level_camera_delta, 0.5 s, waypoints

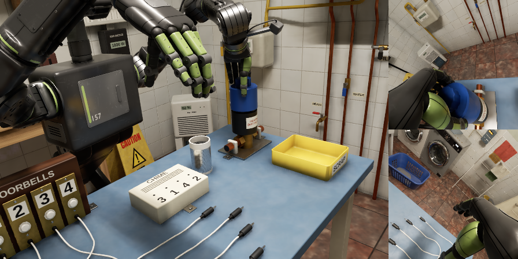R -38 109 464, 0 100 0, 80 0 -60, 96, tips 15 -12 123, 21 106 124, 4 106 125, -13 107 122, -28 104 102. L 126 237 871, 1 100 0, -20 0 -98, 72, tips 15 -5 124, 21 -91 126, 4 -93 125, -12 -87 122, -28 -88 110. Base. Camera 430, -3 38 93, 100 9 0

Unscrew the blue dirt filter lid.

R500499501500500500500 L498499501501500501509t500505500i500495500m500495500r500495500l500495499 B500500500
